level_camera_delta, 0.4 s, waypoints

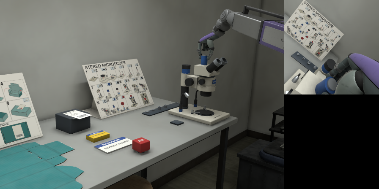R 329 203 1648, 0 100 -1, -74 1 67, 28, tips 15 25 122, 24 68 123, 6 68 123, -8 30 75, -18 31 67. Base. Camera 530, 1 24 97, 100 -3 0

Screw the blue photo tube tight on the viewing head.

R500500500501610499485t500505499i499495499m500497499r500499495l501500497 B500500500
